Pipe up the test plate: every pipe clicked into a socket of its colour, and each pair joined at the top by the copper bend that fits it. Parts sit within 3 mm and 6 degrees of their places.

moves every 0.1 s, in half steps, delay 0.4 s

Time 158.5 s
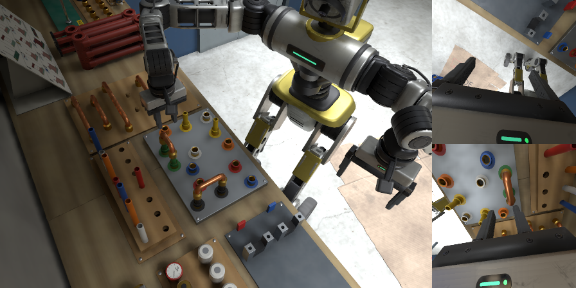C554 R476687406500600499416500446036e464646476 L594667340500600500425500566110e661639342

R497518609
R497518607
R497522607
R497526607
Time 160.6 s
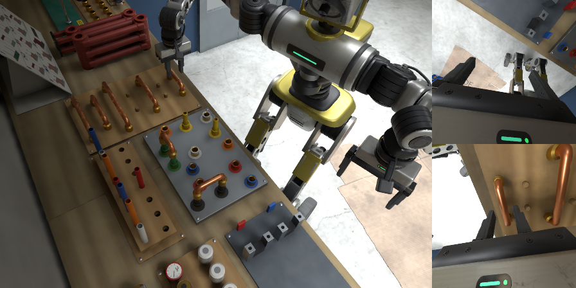C554 R475710476500600500416500446036e500645542 L594667340500600500425500566110e661639342

R500500500
R500498500500500500464
hold
hold
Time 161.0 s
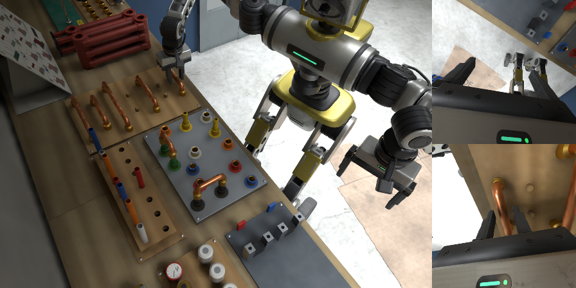C554 R475716476500600500416500446036e499645542 L594667340500600500425500566110e661639342

hold
R500496500
R500472500
R501446496500498500500
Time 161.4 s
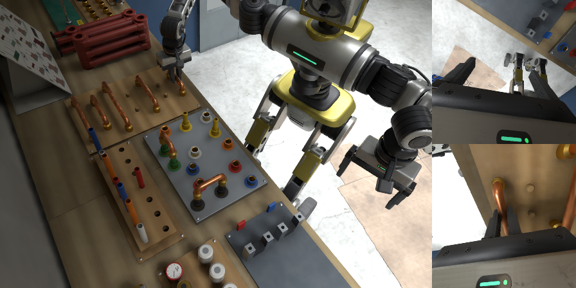C554 R475715476500600500416500446014e499645542 L594667340500600500425500566110e661639342

R507434483500490500500e494510497
R515434466500482500500e475514482
R527440442500472500500
R535446422500466500500
R540454411500462500500
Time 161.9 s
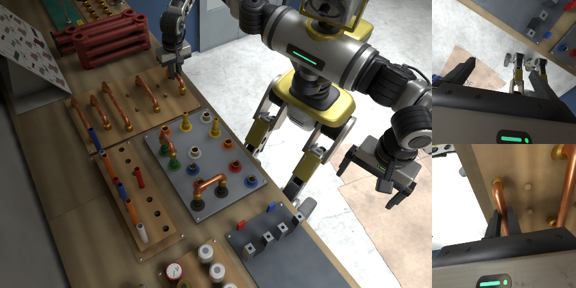C554 R475708475500600500417500445014e499645542 L594667340500600500425500566110e661638342

R543460408500462500500
R543466406500462500500
R544472404500462498500
R544478404500462498500
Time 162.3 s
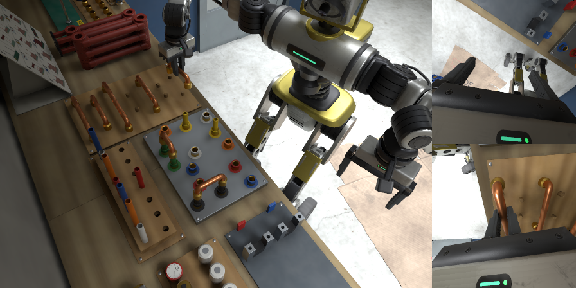C554 R480697464500600500428500431014e490647535 L594667340500600500425500566110e661638342

R544486404498464500500e455490375
R542498412498466500500
R536510425498470500500
R524520449500480500500
